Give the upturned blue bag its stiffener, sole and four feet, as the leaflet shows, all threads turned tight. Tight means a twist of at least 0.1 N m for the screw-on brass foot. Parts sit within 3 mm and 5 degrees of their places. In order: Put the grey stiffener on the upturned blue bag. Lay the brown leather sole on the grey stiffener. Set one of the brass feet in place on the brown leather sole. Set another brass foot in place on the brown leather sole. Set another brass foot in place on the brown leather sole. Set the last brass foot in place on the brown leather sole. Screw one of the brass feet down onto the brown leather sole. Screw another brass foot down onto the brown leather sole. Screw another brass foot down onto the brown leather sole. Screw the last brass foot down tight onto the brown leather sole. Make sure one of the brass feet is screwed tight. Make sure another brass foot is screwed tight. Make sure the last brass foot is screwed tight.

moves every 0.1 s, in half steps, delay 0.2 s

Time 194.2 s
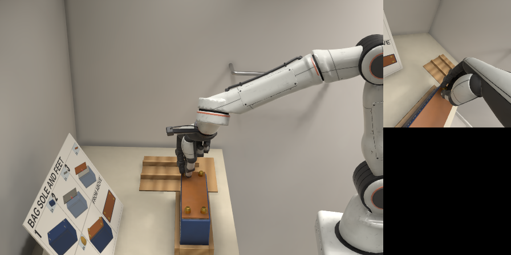C526 R502678540499600500481500598004t521554676i534579678m508579678r486557587l470556578e610571500

R498504503499604497500t502516494i498492497m500492496r500501496l500501497
R498506503499608497500t501511496i499495498m500495497r499502498l500501498
R498506503498590499500t501506498i499498499m500497498r499502500l500500501
R501506503498548499500t501504499i499498499m500498499r500501503l500499503
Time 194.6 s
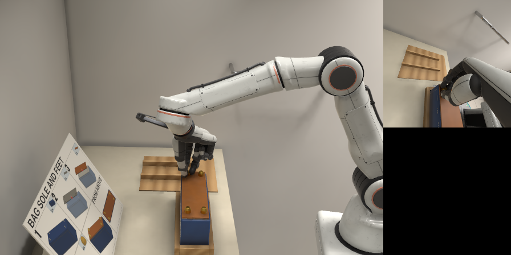C526 R501678540500600500555500583004t521553676i534578678m509579678r486558583l470558575e588580501

Rr500499504l501499504
R502504501500504500500r500499504l501499503
hold
Rt501507498l501500501
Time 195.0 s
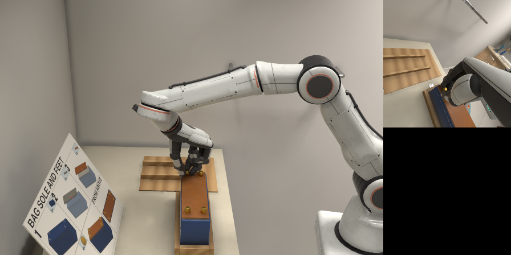C526 R501678541500600500578500563006t521552676i534579678m508580677r486559586l469557578e578587504

R502502501t500504499i500498500m500498500
R502500501t500501500i500499500m500499500r500500499l500500499
R502498501500482500500t500499500i500501500m500501500l500500499
R502496501500438500500t500498500i500502500m500502500
R503496499500406500500t500498500i500503500m500503500
R503494499502398501500t500497500i500503500m500503500
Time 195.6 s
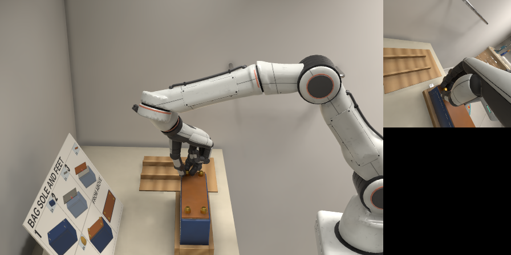C526 R501678541500600500577500564007t521551676i534579678m508580678r486558587l469557579e579586504

R503496499502400501500
R503496499501398503500
R504496500501402503500
R504496500501410503500t500504500i499496500m501496500r500499507l501499506
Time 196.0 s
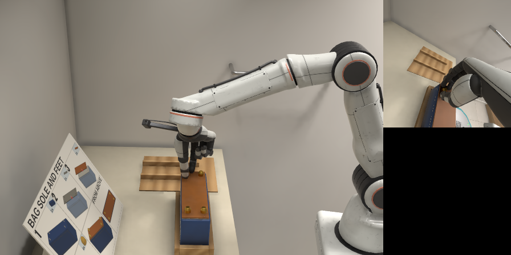C526 R501678540502600500510500600014t521548676i534583678m508584678r486558587l469557578e598575501

R503496502501418503500
R504496505501428503500i500495500m500499500
R503500504501452503500t500503501i500501500m500502500
R501502503t500505498i499496498m499496498
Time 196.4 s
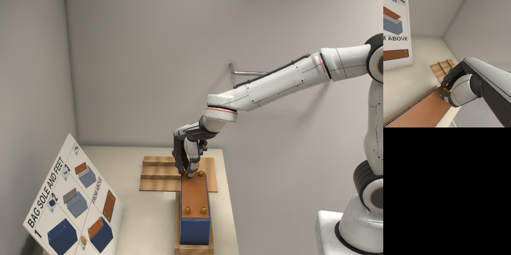C526 R502678540502600500444501583010t522551676i534582678m509582678r486557592l470556583e616570501

R499504502498520503500t501515495i498491497m499491497r500500496l500501497
R499504502498552503500t502524490i497485494m499486494l501500496
R499502502499570502500t503524491i497486495r500500496l501501496
R498502503500584500500t504524491m500488495r500500496l501501496
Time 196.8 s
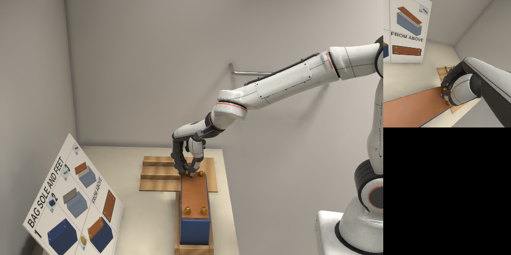C526 R502679540500600500431500572007t521553676i534581678m508581677r486557593l470556584e620570501

R496504503498596499500r500500496
R496504503498602499500r500501496l500501497
R496504503499604497500r500501496l500501497
R496504503499604497500
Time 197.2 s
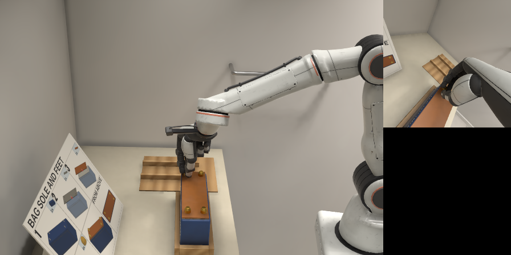C526 R502678540499600500483500599003t521554675i534578677m509579677r486557587l470557578e607572500

R498506503500608500500r500501496l500501497
R498506503500600500500t503518494i498491497m500492496
R498504503498564499500t501506498i499497499m500497499r500500501l501500500
R501500503498518499500t500499500i500501500m500501500l500499502
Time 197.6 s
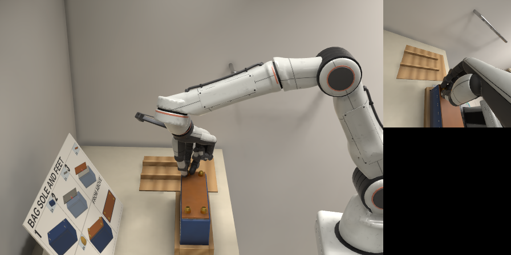C526 R501678540499600501558500582003t521554675i534578677m509579677r486558583l469558575e585582502

R503500504500460500500t500499500i500501500m500501500
R502498501500416500500t500498500i500502500m500502500l500500501
R503496499500400500500t500499500i500503500m500503500
R502496501502398501500t500498500i500503500m500504500
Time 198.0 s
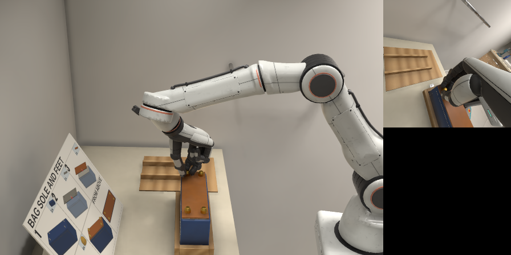C526 R501678541501600500573499568006t520552676i534579678m509580677r486558584l469558575e581584503

R503496499501400503500t500498500
R504496500501402503500t500498499
R503494502501406503500t501502501i500498501m500498501r500499510l501497509
R503496502501416503500i500496500m500496501
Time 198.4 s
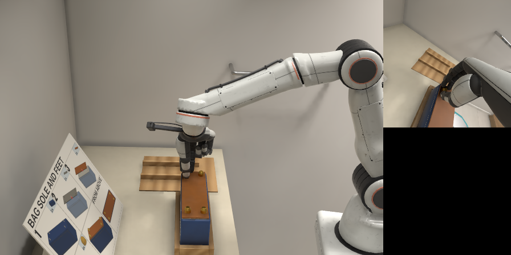C526 R501678540501600500498500600012t521550676i534583678m509584677r486558584l469558576e602574501

R503496502501424503500t500502501i500495500
R503498504501440503500t500505500i500498500m500498500
R502502505499470502500t500502499i499498499m500498499
R501504503498504503500t501512496i498493497m500494497r499500498l500501498
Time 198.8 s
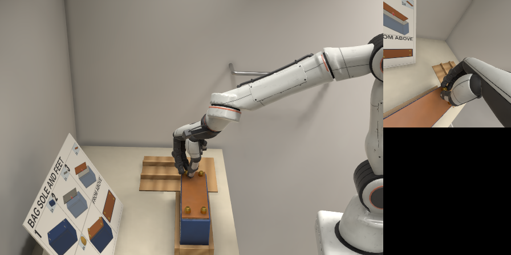C526 R502678540501600500437501578009t522551677i534581678m509582679r486557593l470555585e618570501

R499504502499540502500t502521492i497488495m500490495r500500496l501500496
R499502502499564502500t503527490i497486495m499488494r500500496l501501496
R497502501500580500500t503525491i497486495r500500496l501501496
R496502503500592500500r500500496l501501496
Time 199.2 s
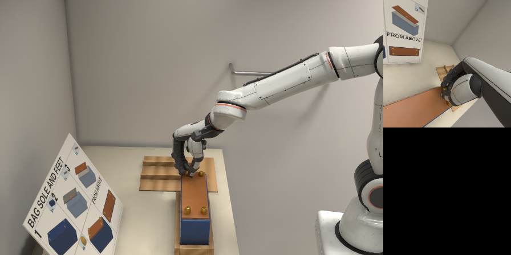C526 R502679540500600500431500573006t521553676i534580678m509581678r486557593l470555584e619570501

R496504503500600500500r500500496
R496504503500602500500m500490496r500501496l500501497
R498504503499602497500r500501496l500501497
R497506505499604497500
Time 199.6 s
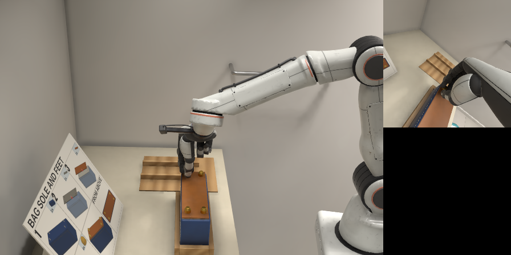C526 R502678540499600500495500600003t521554676i534578678m508579677r486557587l471556578e604573500

R499506506498608499500t503522492i497489496r499501497l500501498
R500504504498580499500t501511496i499495498m500496498r500500499l500500499
R500502504498538499500t501500500i500501500m500501500r500500502l500500501
R501500503500482500500t500499500i500501500
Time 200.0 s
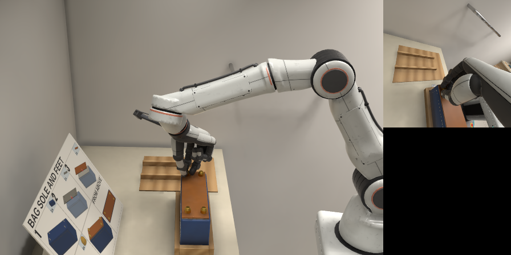C526 R501678540500600501559500581002t521555676i534578677m508578677r486558583l470557575e582584503

R502498501500432500500t500499500i500502500m500502500
R502496501500402500500t500499500i500502500m500503500
R502498501502396501500t500497500i500503500m500504500
R504498500502398501500t500497499i500504500m500505500
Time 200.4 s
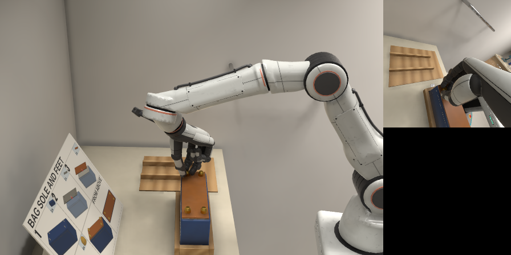C526 R501678540501600500567500574006t521552676i534580678m508579677r486558584l469558576e583583502

R504496500501400503500t500497499i500503500m500503500
R503494502501404503500t500499501i500500501m501501501r500499506l501498506
R503496502501412503500t500502501i500496500m501497501r499499509l501498509
R503496502501422503500
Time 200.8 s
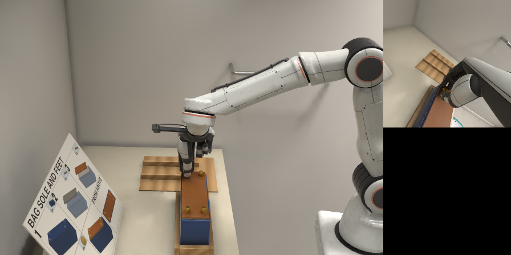C526 R501678540502600500486501599014t521549675i534584678m508585677r486558585l469558576e605573501

R503498502501430503500t500505500i500494500m500495500
R503500504500458504500t500504500i499500500m500499500r500500501
R501504503498490503500t500504500
R499504502499528502500t500508498i498495498m500496498r500500499l500500499
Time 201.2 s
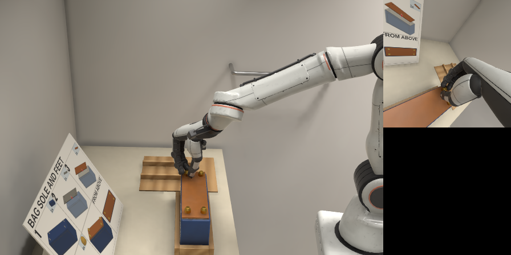C526 R502678540501600501431501573009t522551677i534581678m509582678r486557594l470556585e620570501

R499504502499558502500t502517494i498488496m500490496r500500496l500500496
R496504503499574502500t503525490i497484494m499485493l501500496
R496502503500586500500r500500496l501501496
R496504503501596498500t504525490i497486495r500500496l501501496
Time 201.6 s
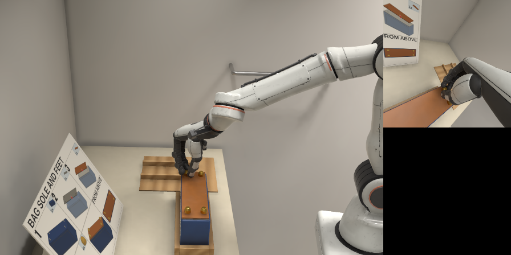C526 R502678540500600500442500582006t521553677i534580678m509582678r486557592l470556584e618570501

R498504503501600498500t504524491r500501496
R498504503498604499500t503520493i498490497m500489495r500501496l500501497
R498506503498604499500t503519494i498491497m500490496r500501496l500501497
R498506503498608499500
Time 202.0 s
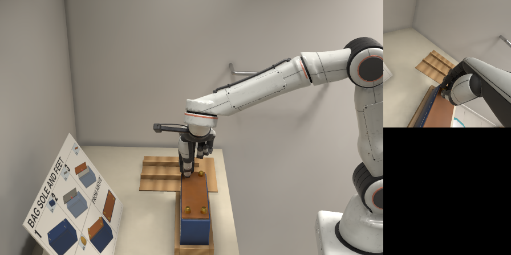C526 R501678540499600500507500600003t521554676i534577678m508580678r486557587l470557578e600574500

R498506503498598499500t503519493r500501497l500501497
R498508503498554499500
R501508503498518499500
Rt504519493r499502499
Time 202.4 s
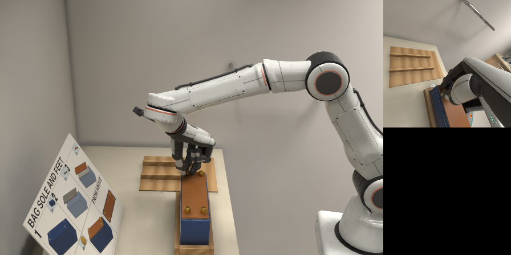C526 R501678540499600501568500574003t521554676i534577678m509580678r486558583l470558576e580585504

hold
Rt502513496i498494498m500493497r500501500
R501504503t500503499i500499499m500498499r500499500
R501500503500488500500t500499500i500501500m500501500
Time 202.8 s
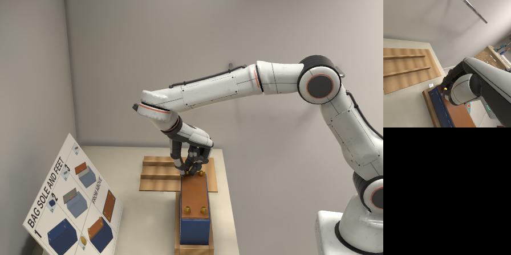C526 R501678540500600500578500563003t521554676i534577678m509580678r486560581l469559574e578587504

R502500501500448500500t500499500i500501500m500502500r500499500
R502498501502412501500t500499500i500502500m500503500
R503496499502398501500t500498500i500503500m500503500
R503498499502398501500t500495500i500507500m500505500r500499503l500499502
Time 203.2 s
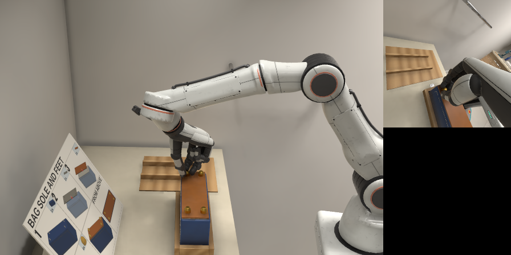C526 R501678541501600499566500575006t520552676i534579678m509581678r486559582l469558574e582584503

R503496499502398501500t500495500r500500505l501497504
R504496500501402503500t500495500r500499505l501498508
R503496502501406503500t501504500i500495500m500495500r500499510l501498509
R505496503501418503500i499495500m500495500
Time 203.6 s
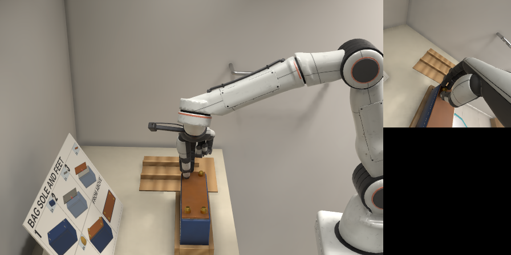C526 R501678540501600500504500600014t521549676i534583678m509585678r486558583l469558575e603574501

R503498502501426503500i499495500m500495500
R503498504501446503500t500504500i500499500m500499500
R502502505498474503500t499504500
R499504502498510503500t500503499i499496499m500498499r500501499
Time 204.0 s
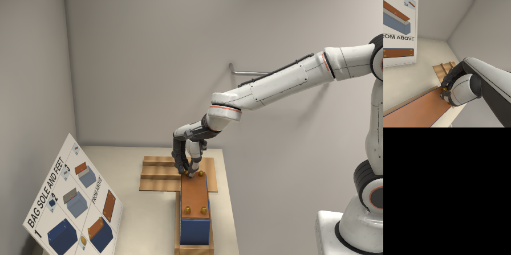C526 R502678540502600500441501581010t522551676i534582678m509582678r486557593l470555585e619570501

R499504502499546502500t501513495i498491497m500493497r500501497l500501497
R497504501500568500500t503522491i497487495m499488494r500500496l501500496
R497502501500582500500t503525491i497487495m499487494r500500496l501501496
R496502503500594500500t503522492r500500496l501501496
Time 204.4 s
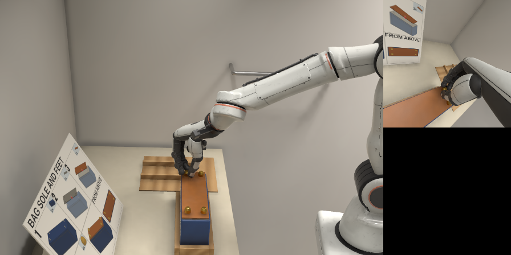C526 R502679540500600500438500578007t521553676i534581678m509581678r486557593l470555584e619570501

R496504503500598500500t503519493i498490496m500491496r500500496l501501496
R496504503501602498500t502514495i499493497m500494497r500500496
R498504503499606497500t501510497i499495499m500496499r500501496l500501497
R497504505498608499500t501504499i499498500m500498500r499502498
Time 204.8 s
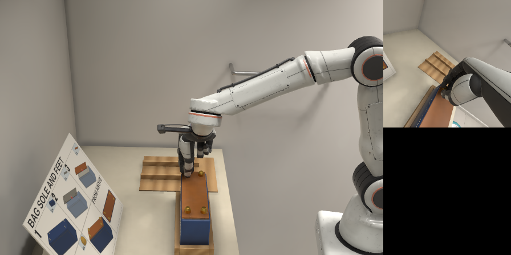C526 R502678540499600500489500599003t521554676i533579677m508579677r486557588l470556580e603573500

R498506503498604499500t501503499i499499500m501499500r499502500l500501500
R499504502498572499500t501502500i500500499m501501500r499500502l501500502
R501502503498526499500t501498500i500503500m501504500r500498504l501498504
R501500503500470500500t501495500i500506500m500506500r500497505l501498505
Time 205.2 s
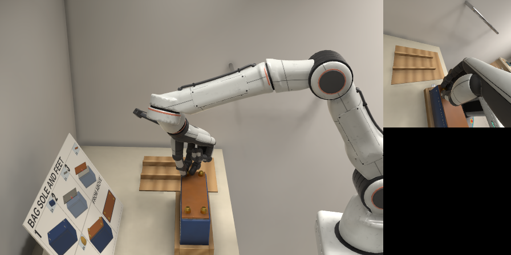C526 R501678540500600500569500572005t521553676i533579678m508579677r486558585l470558576e581584503

R502496501500424500500t501494501m500506501r500498505l500499503
R503494499502400501500t500495501i500505501m500505501r500500503l500500503
R504494500502396501500t500498501m500502501r500500502l500500503
R503496499502398501500i500501500m500500501r500501502
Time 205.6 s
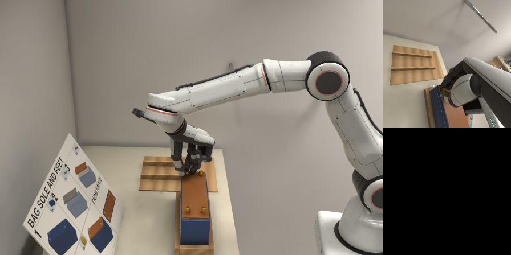C526 R501678541500600500565500576012t522550676i533583678m509584677r486556589l470556581e584582502

R503496499502402501500i500499500m500499500r500501502
R504496500501404503500t499504500i500496500m500497500
R505496503501412503500t499506500i500495500m500494500
R505498503501422503500t499506500i500494500m500494500
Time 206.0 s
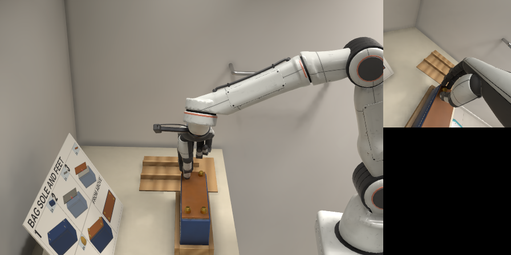C526 R501678540502600500484501599018t522547677i533586678m509587679r486556593l470556584e606573501

R503498504501436503500t500506499i500494499m500494499
R503502504501464503500t500502499i500498499m500498499
R501504503498496503500t501512496i499494498m500494497r500500498l500500498
R499504502498532503500i499495498r500500496l500500496
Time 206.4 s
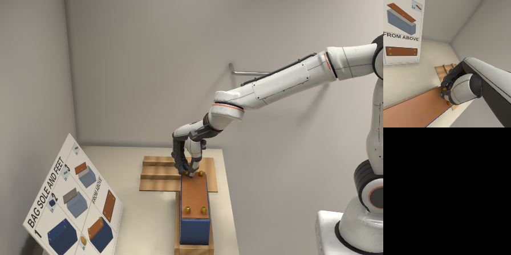C526 R502678540501600500431501572008t522552677i534582679m509581679r486557593l470556584e620570501

R497504501499560502500t500510497m500495498r500500496
R497502501500576500500t501506498i499497499m499497499r500501497l501501497
R496502503500588500500
R496504503500598500500
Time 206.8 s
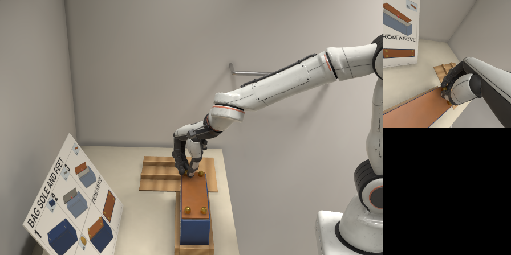C526 R502678540500600500444500583006t521553676i534580678m509581678r486557590l469556581e617570501

R496504503501604498500
R498504503499604497500
R498504503498606499500
R498504503498608499500
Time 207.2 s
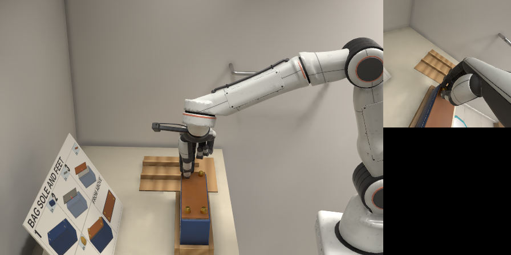C526 R501678540499600500510500599007t521552676i534580678m508580678r486558589l470557580e599575500

R499502502499588497500t501504499i500499499m500499499
R499500502499548497500t500501500i500499500m500499500
R502498501500494500500t500499500i500501500m500501500
R504496500500440500500t500498500i500502500m500501500
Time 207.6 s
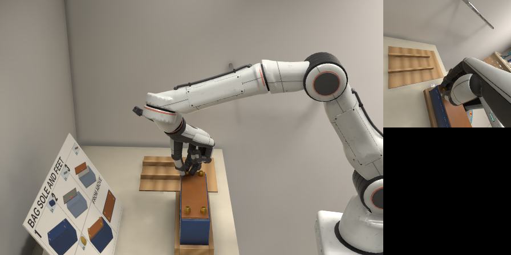C526 R501678541500600500574500567007t521553676i534580678m508581678r486558589l470557580e579585504

R503496499500406500500t500498500i500503500m500503500
R503496499500398500500t500497500i500503500m500503500
R503496499502398501500t500496500i500503500m500504500
R503496499502402501500
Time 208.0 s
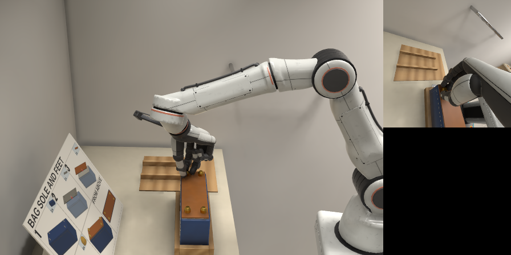C526 R501678541500600500547500588011t521551677i534583678m508582678r486558589l470557580e588580502

R504496500502400501500t499497500
R506496501501408503500t500505500i500495500m501495500r500499505l500499505
R505496503501420503500t500505500i500495500
R503496504501430503500i500495500m500495500l500499504
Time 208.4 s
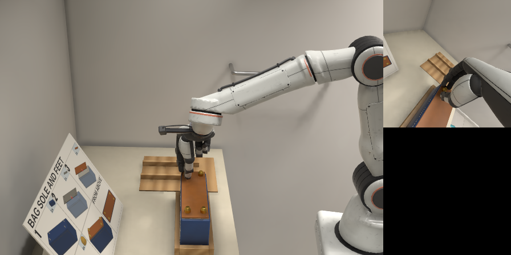C526 R501678540502600500472501596017t521547676i534586678m508586678r486558589l470557580e609572501

R501500503500450504500t500504500i499500500m500500499
R501502503t500504500
R502504501499518502500t500501499i499497499m500498499
R499504502499552502500t500504498i499494498m500495499r500501498l500500498
